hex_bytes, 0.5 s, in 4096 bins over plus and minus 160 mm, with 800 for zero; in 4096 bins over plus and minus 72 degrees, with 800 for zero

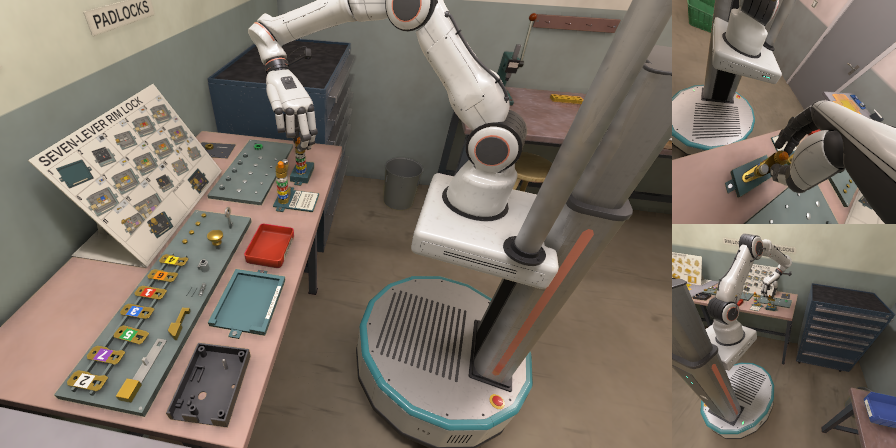R -89 496 953, 2 100 -2, 49 -3 -87, 29, tips 21 42 177, 34 92 178, 9 92 178, -14 57 93, -31 56 84. Base. Camera 1443, 2 65 76, 100 -3 0

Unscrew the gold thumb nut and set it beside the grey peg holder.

800800800800800800F3980B87E7EC7F47C87FB7F47A47F58008007EB8058067ED800800800
